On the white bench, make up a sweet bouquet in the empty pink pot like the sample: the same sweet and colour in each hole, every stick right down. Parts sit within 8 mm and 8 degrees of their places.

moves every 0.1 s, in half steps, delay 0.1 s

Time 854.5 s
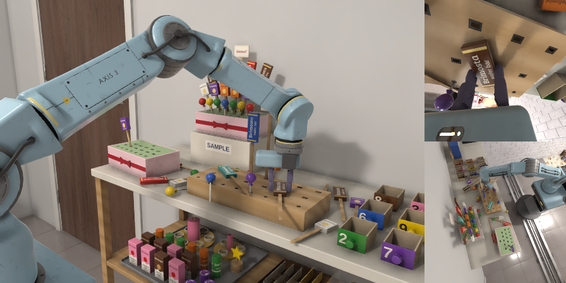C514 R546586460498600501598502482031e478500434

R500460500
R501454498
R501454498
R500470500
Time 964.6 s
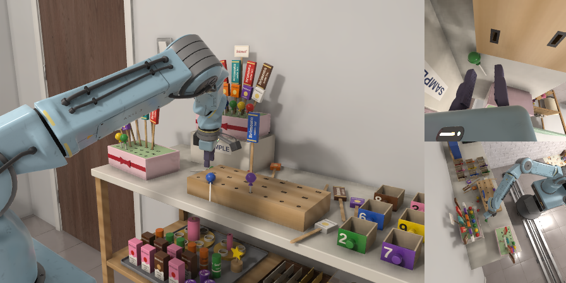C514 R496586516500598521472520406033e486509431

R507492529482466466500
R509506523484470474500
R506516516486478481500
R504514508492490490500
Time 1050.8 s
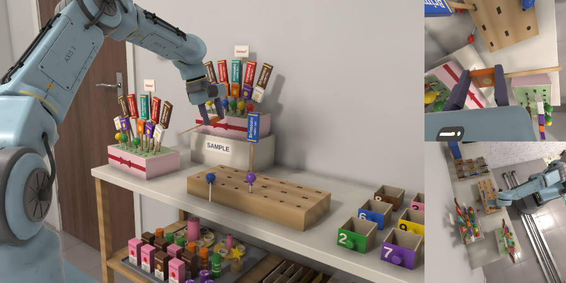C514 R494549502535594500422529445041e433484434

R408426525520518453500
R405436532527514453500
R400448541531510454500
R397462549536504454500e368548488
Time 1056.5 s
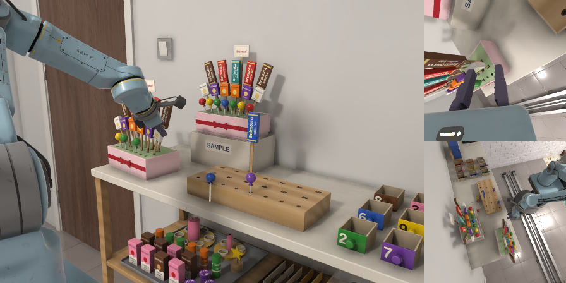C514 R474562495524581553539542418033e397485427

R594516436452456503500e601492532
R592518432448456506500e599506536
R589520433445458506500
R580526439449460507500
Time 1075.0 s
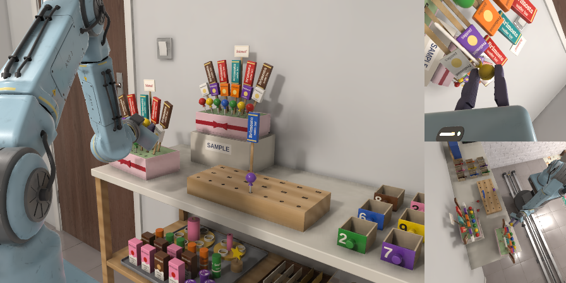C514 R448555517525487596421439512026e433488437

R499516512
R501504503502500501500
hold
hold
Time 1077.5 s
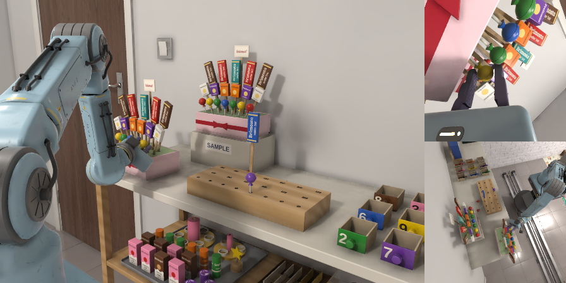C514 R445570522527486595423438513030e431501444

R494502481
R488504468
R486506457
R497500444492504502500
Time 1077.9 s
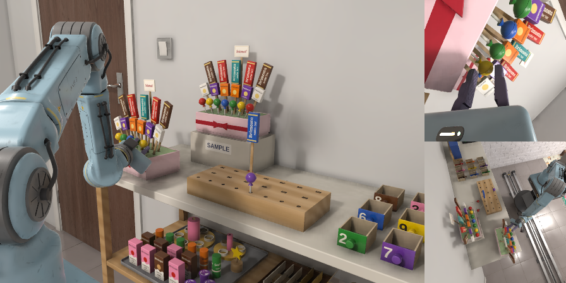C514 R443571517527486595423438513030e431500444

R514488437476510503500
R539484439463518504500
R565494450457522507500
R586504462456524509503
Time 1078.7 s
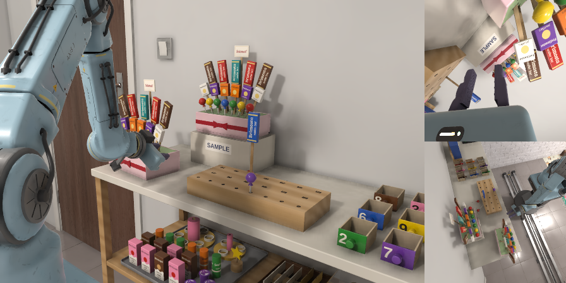C514 R468570497547536580437450560033e441475426

R593510469460508516500
R593508469463504516500
R595506470464500517500
R593508469465498520500
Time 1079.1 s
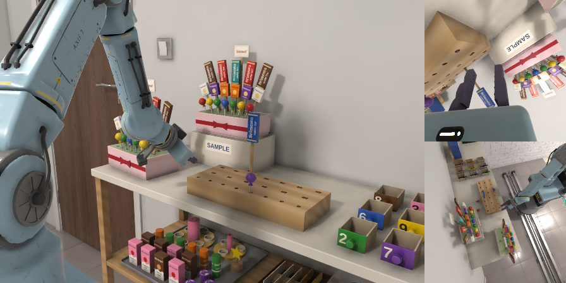C514 R488572491545562564445463575033e452470419

R595506468467496521500
R593506466469494520500
R593506466471490521500
R593504469473488523500
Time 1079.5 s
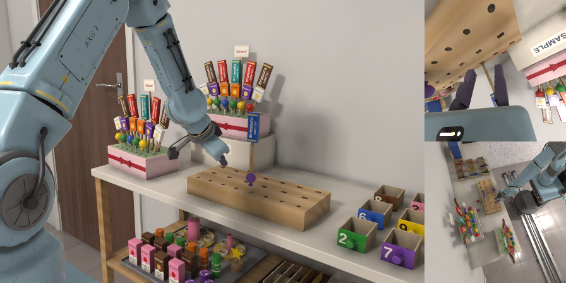C514 R508573484532581549446473580033e466470414

R596502473474486524500
R591504484477480523500
R584506497483478522500
R577506511488476521500
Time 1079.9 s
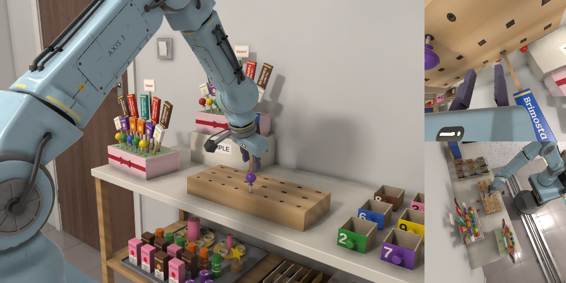C514 R528574480512592536440478577033e485478410

R562508525492472519500
R550510536493472517500
R536514546495472514500
R523516552498474513500
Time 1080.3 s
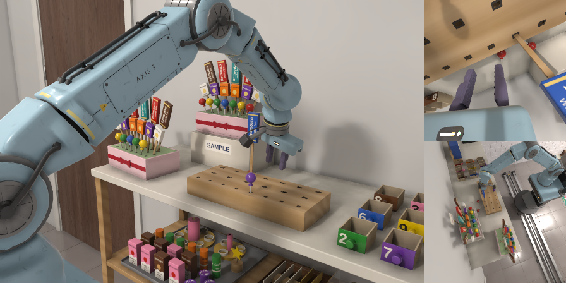C514 R542575486493595531428473565033e498497414

R511524548499476509500
R500530543498480506500
R491536535497486505500
R489538524495492504500
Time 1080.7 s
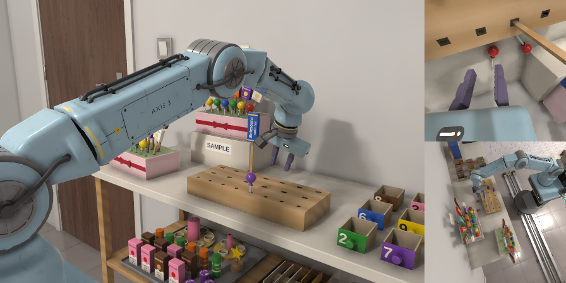C514 R543581496481594527420469552033e501516422

R492524512496496502500
R497506505
hold
hold
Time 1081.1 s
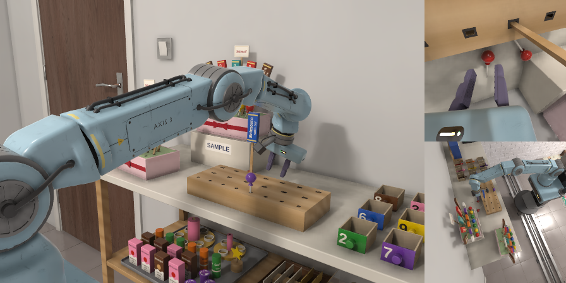C514 R542585498479595524419469551033e501521424

R493526507500502500500
R487550513501502498500
R487550513
R493530507
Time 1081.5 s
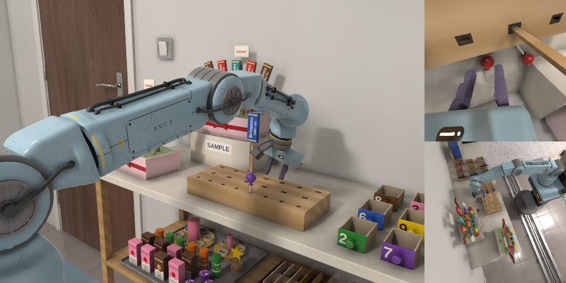C514 R540592500480595525420470551033e501524426

R497516505
R498510503
hold
hold
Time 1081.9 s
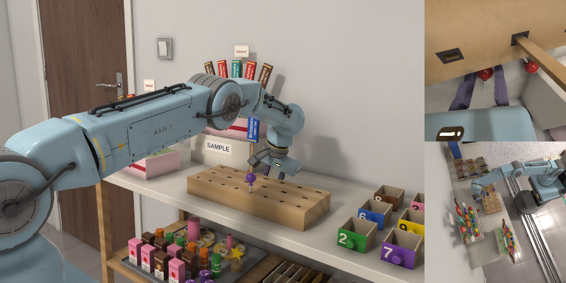C514 R540596501480595525420470551033e500526426

R500500500500500500489
hold
hold
hold
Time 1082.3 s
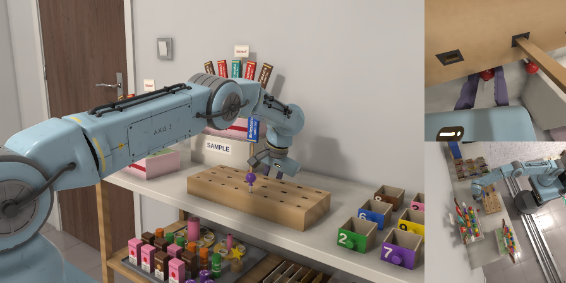C514 R540596501480595525420470551026e500526426

R500500500500500500492
hold
R500498500
R500486500500500500504
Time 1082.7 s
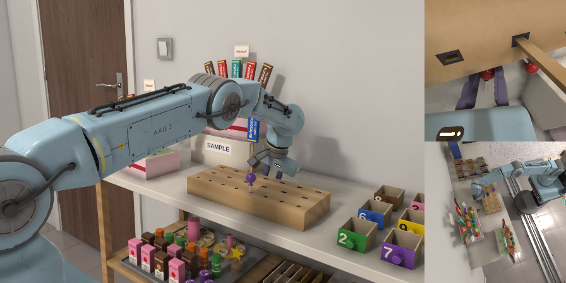C514 R540595501480595525420470551026e500526426

R500470500
R500448500
R500436500
R501454498
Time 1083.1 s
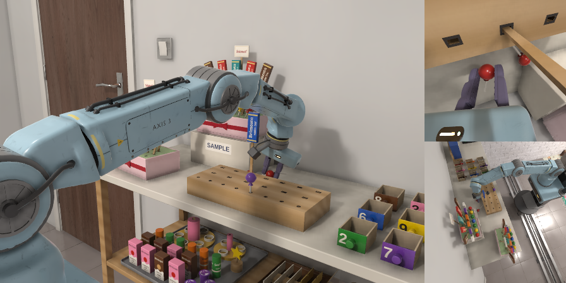C514 R540585501480595525420470551026e499520426

hold
hold
hold
R511476505506498499500
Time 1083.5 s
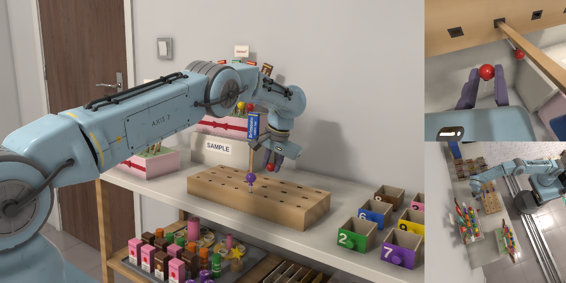C514 R540583500480595525420470551026e499520425

R523450509512492496500
R526416508515480488500
R519388508515466478500
R495376514508456467500
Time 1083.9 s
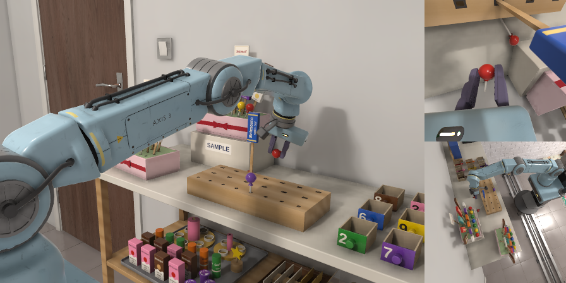C514 R544567502484594532411473536026e500516424

R468382519498448460500
R442398521489446459500
R426414520482446459500
R413426521478446458500
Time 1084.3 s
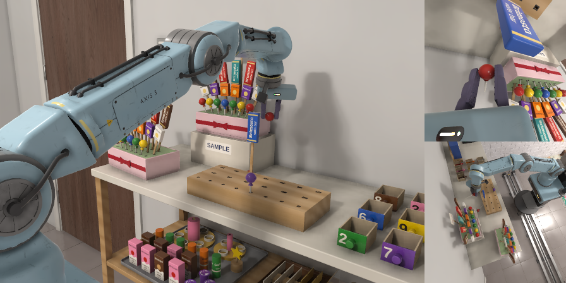C514 R534544506502597523400503497026e487501427

R408440522475446459500
R405446523475446459500
R399450524475446462500
R395454526475446462500
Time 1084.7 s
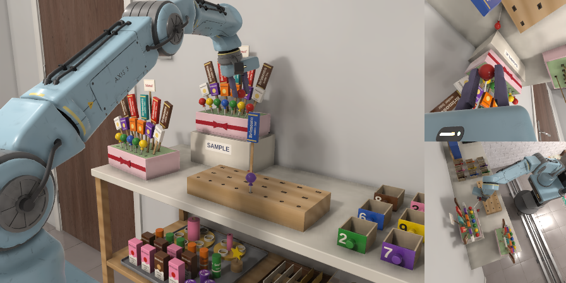C514 R510531512528595511419530450026e467489431

R392458528474446460500
R390462527476446460500
R392468528475444462500
R389470528475444462500
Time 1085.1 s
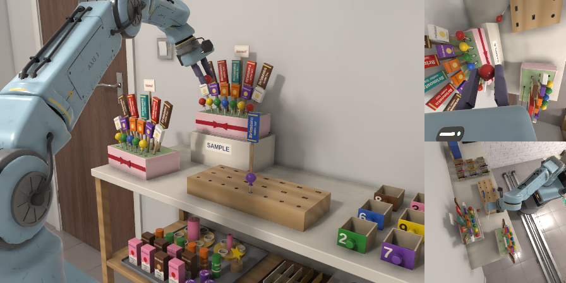C514 R489523517549587510453536420026e447483432

R388478533478446461500
R387484535476444460500
R392492535476446460500
R396506539476448460500
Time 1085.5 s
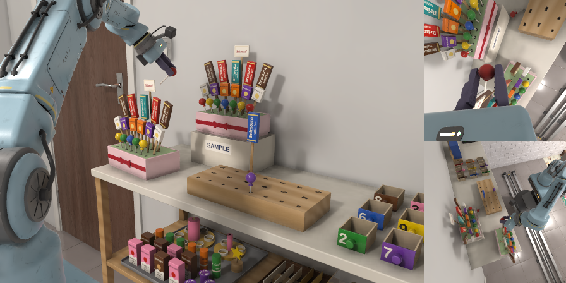C514 R465520524567572521500528404026e429481432

R396516543475446459500
R400528548476448457500
R404540553477448455500
R404548556478448454500
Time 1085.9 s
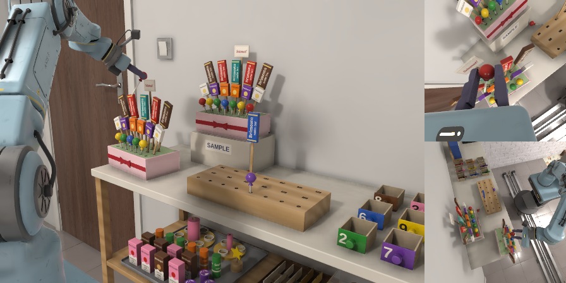C514 R443526535575554538544503410026e415488435

R410552555478450454500
R412558554477450453500
R416564552477450453500
R424568548478452451500
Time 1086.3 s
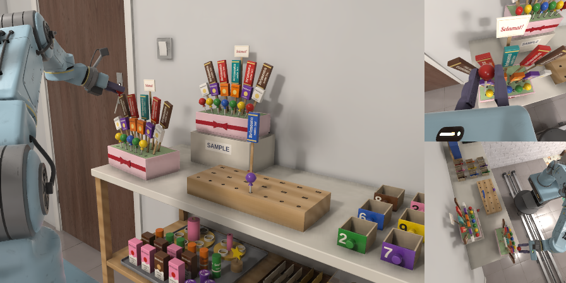C514 R424538546572536559569469434026e403500439

R436572544478454451500
R458572534477462453500e483550515
R478570521478470458500e489542512
R502562508483482469500
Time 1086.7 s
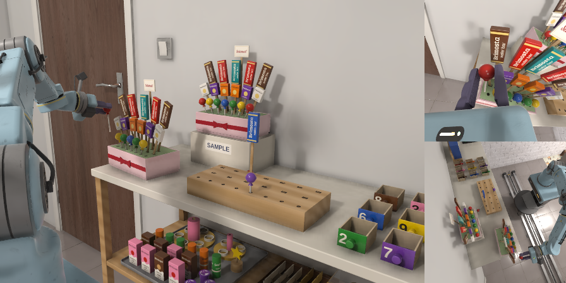C514 R414554553563523574567435463026e398511442

R517550497487492479500
R516528494492498490500
hold
hold
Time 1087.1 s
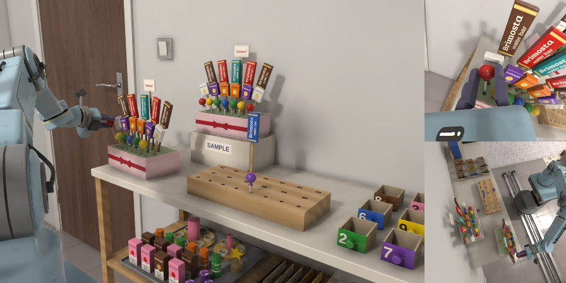C514 R416561553562522575562427470026e397513442

hold
R503504499
R504510498
R505516496
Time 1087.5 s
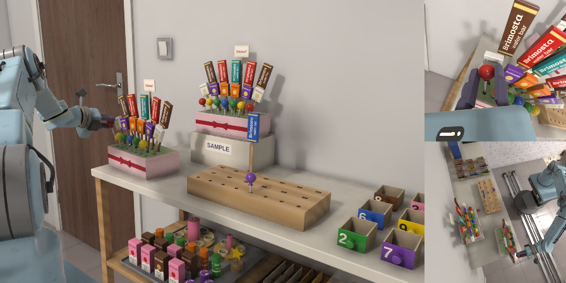C514 R417562553563522575562427470026e397514442

R506518495
R508524491
R511530488
R511534488
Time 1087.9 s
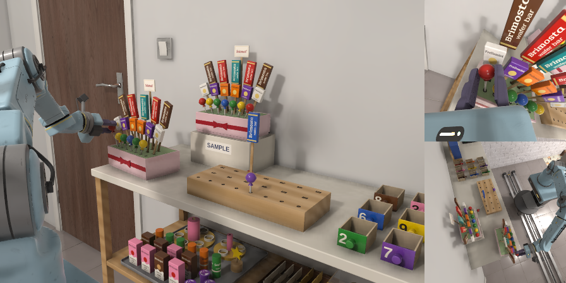C514 R419567551563522575562427470026e396515442

R510530490
R507520493
R502510497
R501504498
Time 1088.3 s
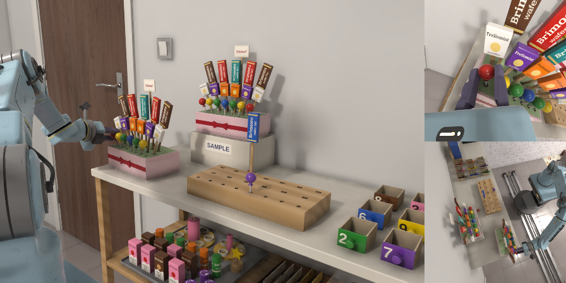C514 R420572549563522575562427470026e396516443

hold
hold
R500500500500500500510
R500500500500500500504
hold
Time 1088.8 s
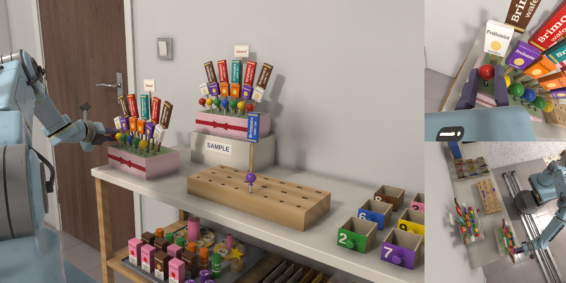C514 R420572549563522575562427470028e396516443

hold
R498500499
R492496490
R486492478
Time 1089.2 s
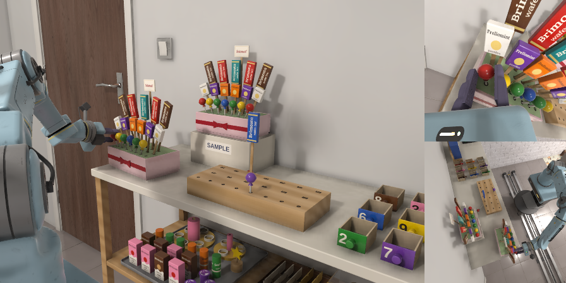C514 R420572548563522575562427470030e395515442

R475488469
R472486459
R485474444498508511500
R509464429496518524500
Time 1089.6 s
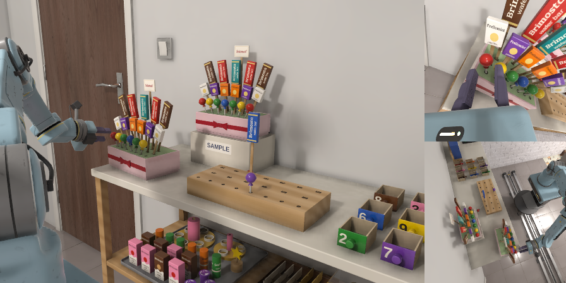C514 R415568539563524573563429469030e391506437

R550468423492528533500e544406472
R583484421490532537503e568412478
R602494422490534537500
R603498423490534532500
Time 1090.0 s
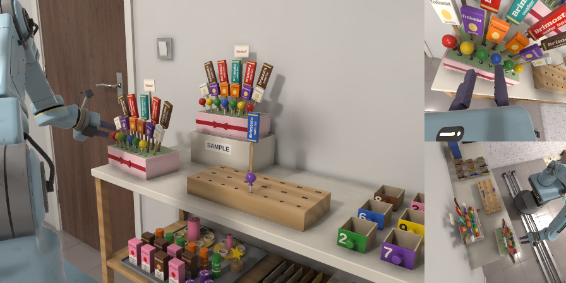C514 R429563522569545557571443459033e402487431

R605498427490534529500
R609498429490532525500
R610496434491528523500
R611496440494528523500
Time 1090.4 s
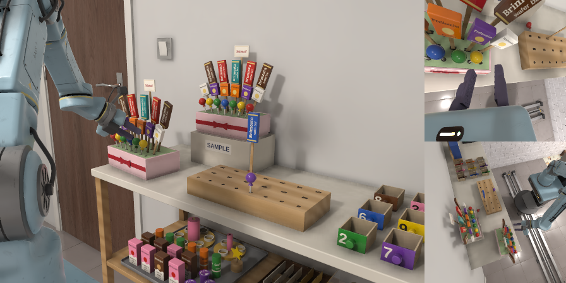C514 R451562507569561538570454446033e418476427

R616496446495526521500
R615496459499524519500
R619498474502522518500
R623504489504520519500
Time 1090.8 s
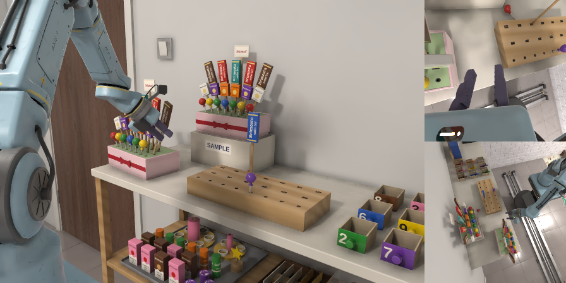C514 R477561498565572525565464434033e435472424

R621514507505518518500
R616526518505516518500
R615536527502512518500
R611544532501510520500
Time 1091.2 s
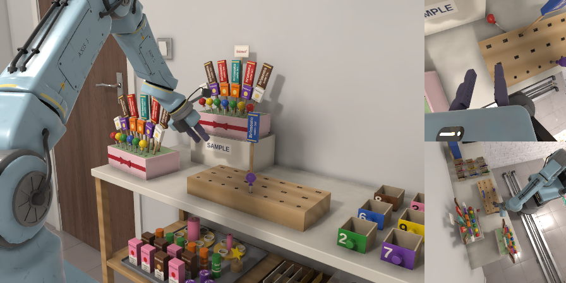C514 R502566501557580519561475425033e454479427

R603550536500506522500
R597556539497502522500
R579558537494496520500
R555556533493490514500
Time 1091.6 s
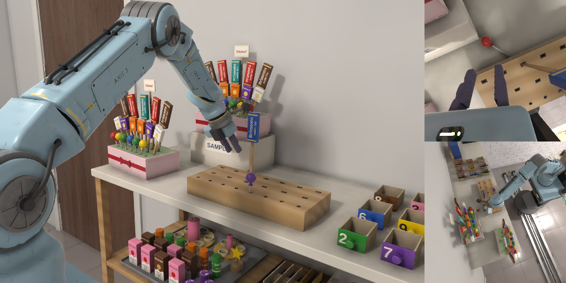C514 R523578509544588516563483424033e475497432

R535550526492488509500
R522544517492488504500
R510526510
hold
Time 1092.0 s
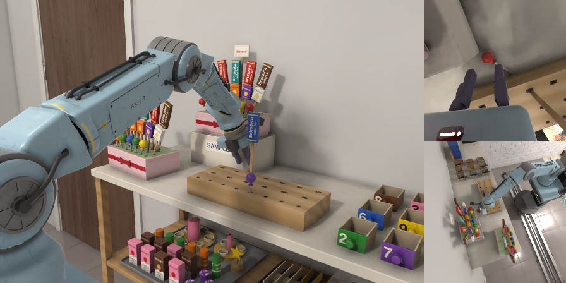C514 R529587513539591515569482430033e481510435

R499498502500500500500
hold
hold
R500506500500498500500
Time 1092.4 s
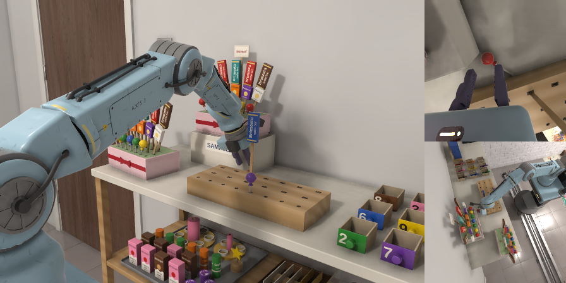C514 R529587513538591515569482430033e481510435

R503516499500496500500
R509530501
R514538505
R514536507
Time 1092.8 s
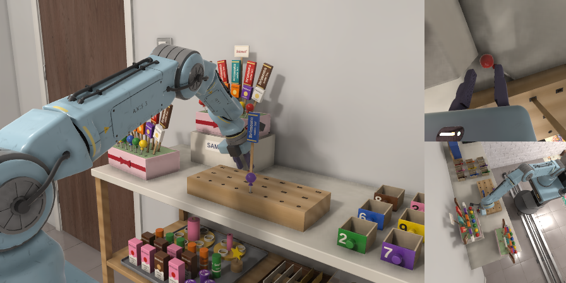C514 R530592514538591515570482431033e482514436

R511526505
R508516503
R503510502
R502504501
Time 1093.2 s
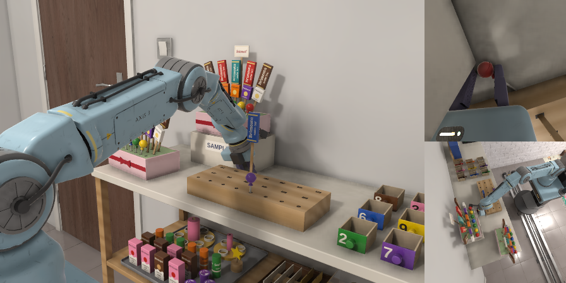C514 R532596514538591515570482431033e483519437

R500500500
hold
R500500500500500500489
hold
hold
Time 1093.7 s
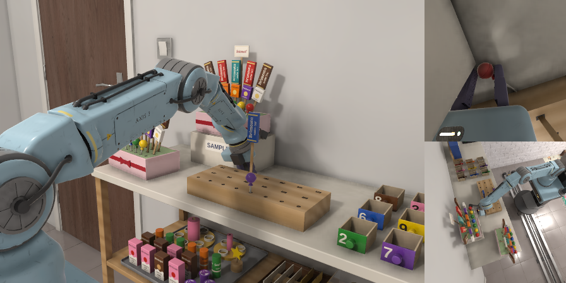C514 R532597514538591515570482431027e483519437

hold
R500500500500500500491
hold
R500498500
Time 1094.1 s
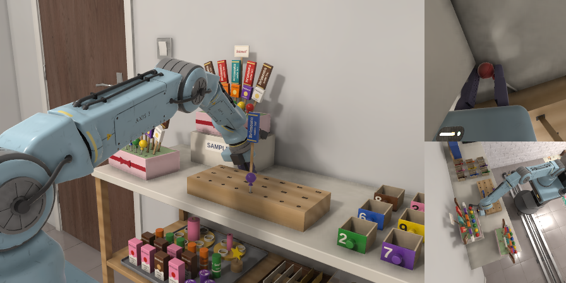C514 R532597514538591515570482431026e483519437

R500492500
R500484500
R500472500
R500462500
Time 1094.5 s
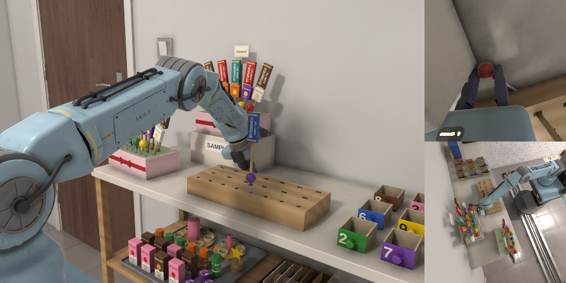C514 R532593514538591515570482431026e483517437

R500454500
R500454500
R501470498
hold
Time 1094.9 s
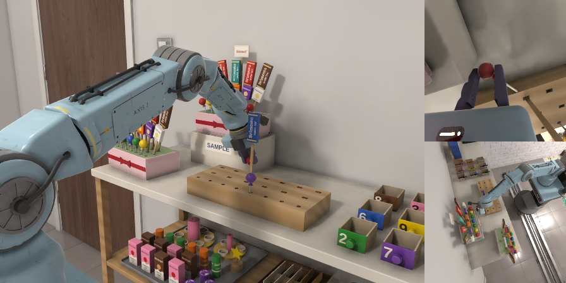C514 R532584514538591515570482431026e483512435

hold
hold
R492472494502516494500
R482444488505530489500
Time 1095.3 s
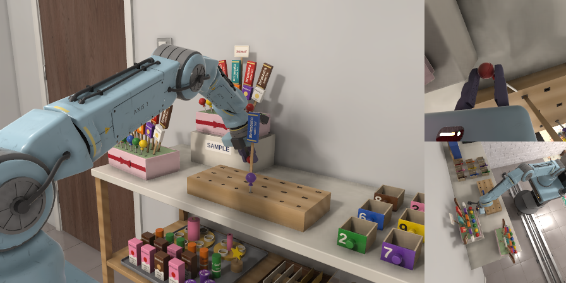C514 R532583514540591514567481428026e481510435

R469432481510538485500
R464440475514544483500
R458448476518542481500
R456452480522538479500
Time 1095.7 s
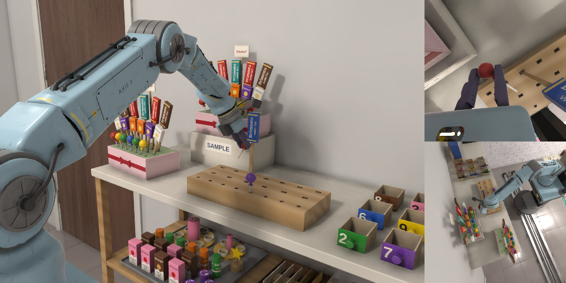C514 R524570509554584508540483410026e468496435

R456460482523534480500
R454464483528530480500
R454466483531526480500
R456468482530524481500
